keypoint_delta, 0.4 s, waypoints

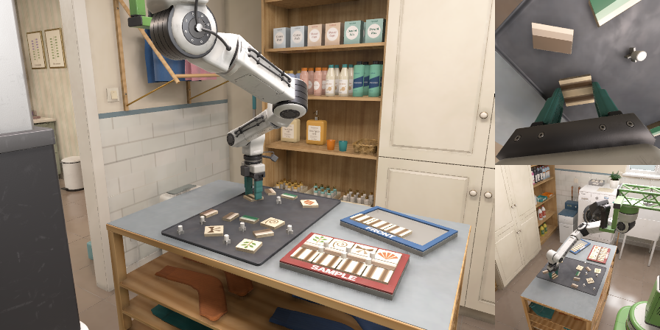R 15 448 1338, 0 100 1, 53 0 -85, 55. Base. Camera 472, 0 24 97, 100 2 0

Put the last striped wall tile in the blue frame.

R513466488507499498494500502 B500500500
